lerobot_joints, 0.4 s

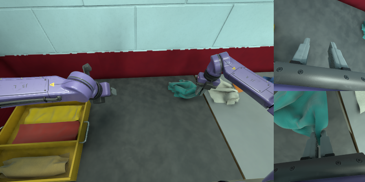R joints 70 63 107 89 50 105 8, 540 -370 88, 2 5 -100, -30 -95 -5, 12. L joints 121 51 62 131 -91 -66 -73, 479 106 189, 52 -22 -83, -3 -97 24, 45. Torso joints 734. Base. Head -3 52. Camera 126 -4 643, 62 -3 -78, -5 -100 0
{"right_j1.pos": 70.5, "right_j2.pos": 63.2, "right_j3.pos": 106.9, "right_j4.pos": 88.8, "right_j5.pos": 50.1, "right_j6.pos": 105.5, "right_j7.pos": 8.4, "right_grip.pos": 12, "left_j1.pos": 120.8, "left_j2.pos": 51.0, "left_j3.pos": 61.5, "left_j4.pos": 130.9, "left_j5.pos": -91.4, "left_j6.pos": -65.8, "left_j7.pos": -72.6, "left_grip.pos": 48, "t1.pos": 733.9, "forward.pos": 0.0, "left.pos": 0.0, "turn_left.pos": 0.0, "pan.pos": -2.9, "tilt.pos": 51.6}

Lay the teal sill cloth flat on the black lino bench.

{"right_j1.pos": 71.2, "right_j2.pos": 63.0, "right_j3.pos": 106.7, "right_j4.pos": 88.9, "right_j5.pos": 50.0, "right_j6.pos": 106.4, "right_j7.pos": 8.2, "right_grip.pos": 7, "left_j1.pos": 120.8, "left_j2.pos": 51.0, "left_j3.pos": 61.5, "left_j4.pos": 130.9, "left_j5.pos": -91.4, "left_j6.pos": -65.8, "left_j7.pos": -72.7, "left_grip.pos": 48, "t1.pos": 733.9, "forward.pos": 0.0, "left.pos": 0.0, "turn_left.pos": 0.0, "pan.pos": -3.0, "tilt.pos": 51.6}
